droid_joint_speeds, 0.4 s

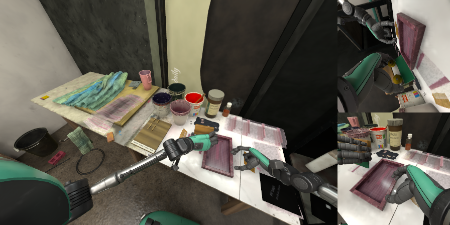R joints 29 68 -57 105 78 -14 28, 457 -188 46, -3 61 -79, 100 8 3, 57, tips 15 10 125, 23 82 126, 7 82 125, -10 40 66, -21 39 59. L joints 18 25 -45 108 14 -28 -62, 508 -21 101, 90 -4 -44, 5 100 1, 83, tips 16 0 124, 21 -98 125, 4 -98 125, -12 -97 122, -27 -92 108. Torso joints 239. Base. Camera 140 25 595, 69 23 -69, 29 -96 -4

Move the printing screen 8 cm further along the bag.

[-0.21, -0.34, 0.56, -0.40, 1.17, -0.69, -2.26, 0.70, 0.000, 0.030, 0.000, 0.000, -0.026, 0.000, 0.000, -0.021, 0.000, 0.000, 0.000, 0.000, 0.000, 0.000, 0.000, 0.00, 0.00, 0.00, -0.01, 0.00, 0.00, 0.00, 0.29, 0.000, 0.000, 0.000, 0.000, 0.000, 0.000, 0.000, 0.000, 0.000, 0.000, 0.000, 0.000, 0.000, 0.000, 0.000, 0.001, 0.000, 0.000, 0.000]
